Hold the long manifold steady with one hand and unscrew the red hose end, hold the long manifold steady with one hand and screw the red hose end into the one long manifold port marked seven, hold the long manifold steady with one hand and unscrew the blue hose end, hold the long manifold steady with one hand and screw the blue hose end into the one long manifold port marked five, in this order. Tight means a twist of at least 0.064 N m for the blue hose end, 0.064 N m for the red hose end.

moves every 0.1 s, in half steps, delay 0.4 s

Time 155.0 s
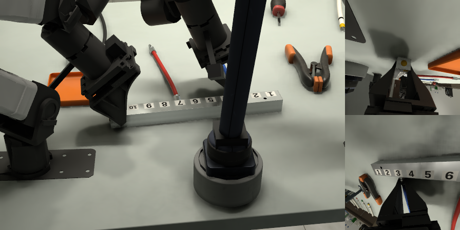C536 R530645464537593501408537486011 L480644448564576509485500599030

R502484502486500623500
R504488500487502606500
R506492498490502578500
R504492500499500530500
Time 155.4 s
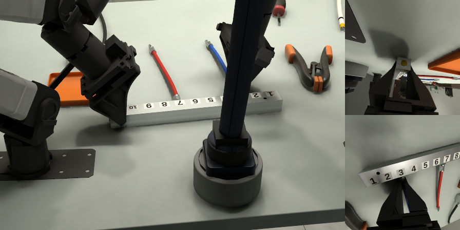C536 R528644464461592491409460488010 L480644448564576509485500599030

R500494502507498478510
R500498502511500432508
R504504502515500399500
R506510496518498377500
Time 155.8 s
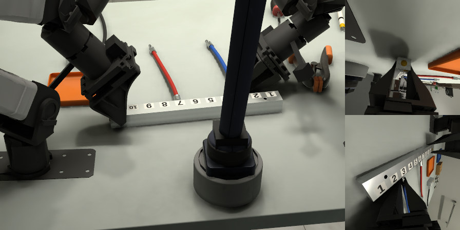C536 R528643464418555486445417493010 L480644448564576509486500599030

R508510492518498367500
R510508492518496367500
R512506493518496373500
R510502494515496391500
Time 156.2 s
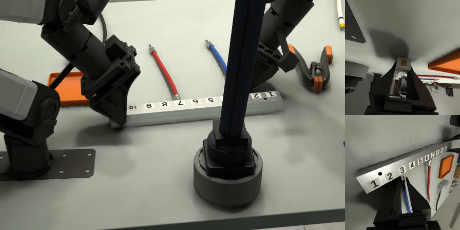C536 R528644465446583490417445489018 L480644448564576509486500599030

R508500494512498416500
R502498496503500472500
R500496498495500524489
R498494502489500572500
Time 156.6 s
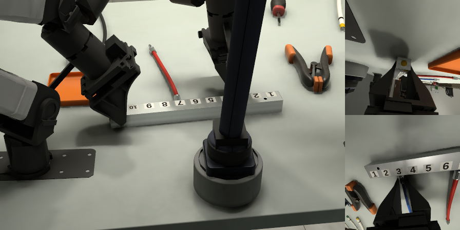C536 R529645464519598499403519486018 L480644448564576509486500599030

R490492502487502604500
R490490504486500625500
R492486504486500633500
R496484504486500635496
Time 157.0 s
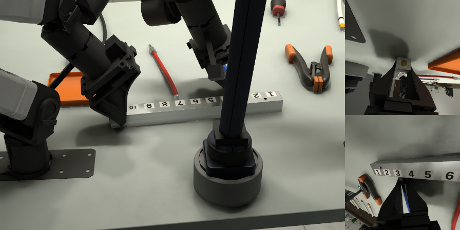C536 R530645464533594500406533486011 L480644448564576509486500599030

R502484502488500626500
R504488502489502606500
R506492502490502582500
R506496502494502552500
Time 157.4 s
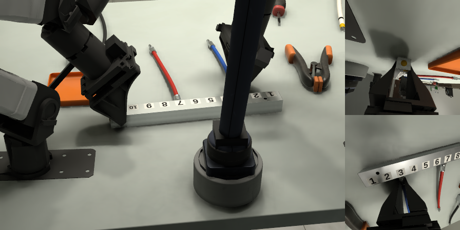C536 R528645464462592491409461488010 L480644448564576509486500599030

hold
hold
hold
hold
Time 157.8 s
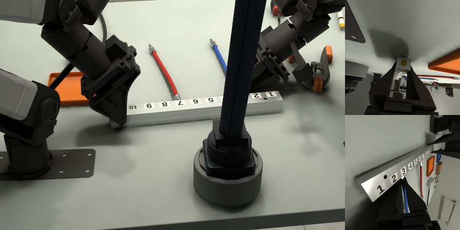C536 R528643464417554485446416494010 L480644448564576509486500599030

R502496502505500478510
R502492500512500453508
R502496498516500419500
R506500498515500397500
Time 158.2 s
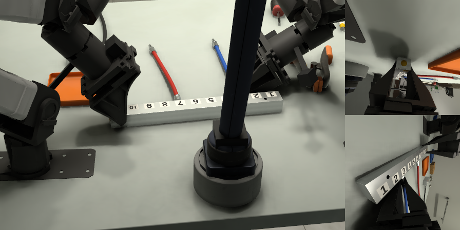C536 R528643464414548485452412494010 L480644448564576509486500599030

R506504498516498379500
R508504498518498367500
R508506496518496367500
R510506492518496373500
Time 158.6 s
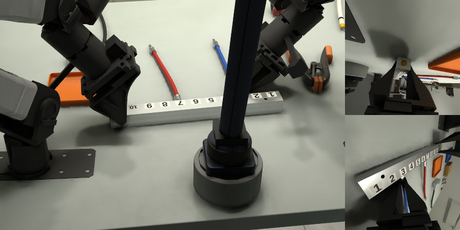C536 R528644464433573488428432491010 L480644448564576509486500599030

R510504490515496391500
R508500494512498416500
R502498498503498470500
R500496500495500522489
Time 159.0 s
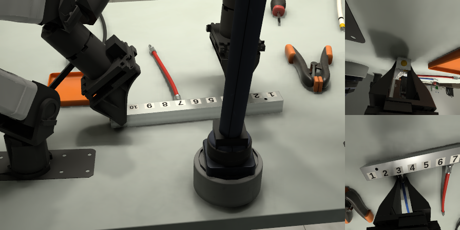C536 R528645464491600496401491487018 L480644448564576509486500599030

R496496500489500570500
R490496502487502604500
R490492502486500623500
R492490502486500633496
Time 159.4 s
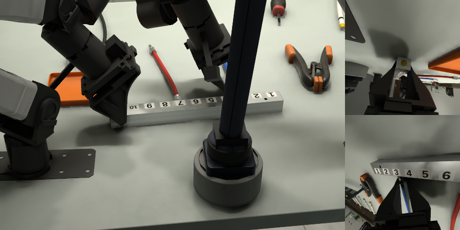C536 R530645464539592502409539487018 L480644448565576509486500599030

R496488502486500633500
R500488500488500626500
R504490498489502606500
R506494498490502580500
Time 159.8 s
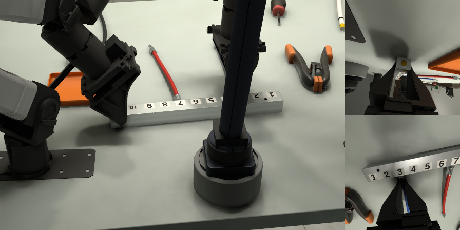C536 R529645464482598494402482488010 L480644448564576509486500599030

R504494500499500530500
R498492500507498478510
R500498500511498432508
R502504500513498400500
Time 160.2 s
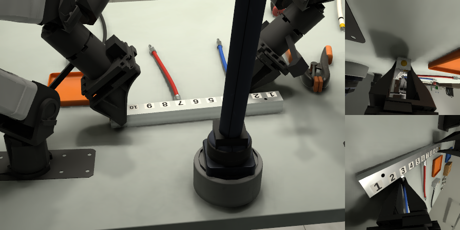C536 R528643464423563487438422492010 L480644448565576509486500599030

R504508496516498379500
R506508494518498367500
R508508492518496367500
R510506492516496373500
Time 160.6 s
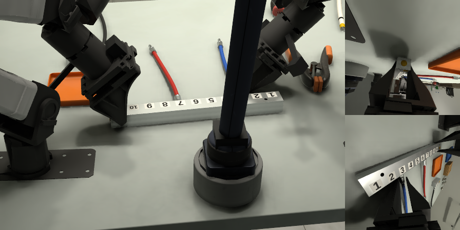C536 R528643464433573489427432490018 L480644448565576509486500599030

R508502492515496393500
R506500494512498416500
R502498498503500470500
R502498498495500522489
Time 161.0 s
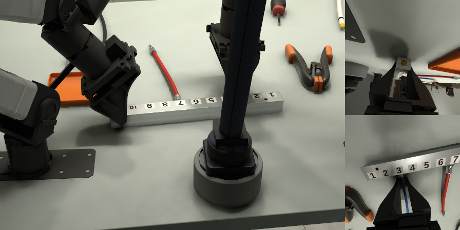C536 R528645464502600497401501487018 L480644448565576509486500599030

R496496500489502570500
R492494502487502604500
R488492501486500625500
R490488502486500635500
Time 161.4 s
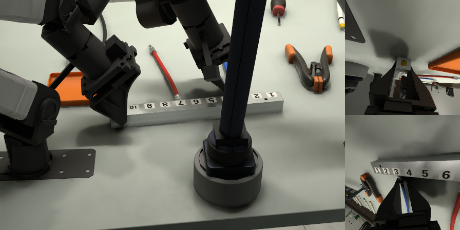C536 R530645464540592502409540487018 L480644448565576509486500599030

R494486502488500634496
R500486500488500626500
R502490498489500608500
R504494498490500580500
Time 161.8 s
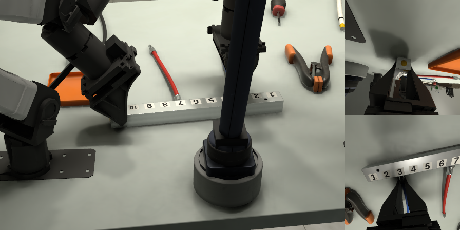C536 R529645464482598493402481488010 L480644448565576509486500599030

R502494500499500528500
R498494502507498478510
R500500500511500432508
R502504498515498401500
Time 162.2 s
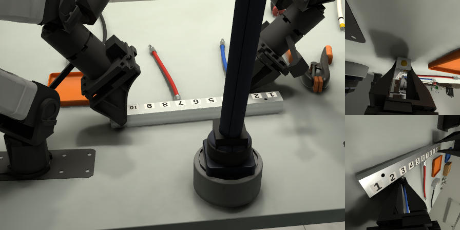C536 R528643464423562487438422492010 L480644448565576509486500599030

R504508496516498379500
R506506494518498369500
R510508494518498367500
R512506495518496373500
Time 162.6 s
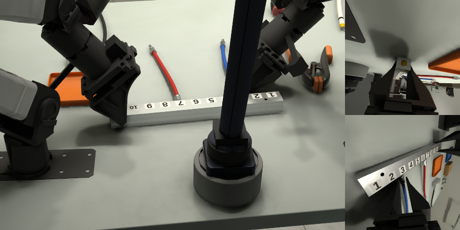C536 R528643464433573488427432491018 L480644448565576509486500599030

R510502494515496391500
R506500494512498416500
R502498496503500470500
R500496498495500524489
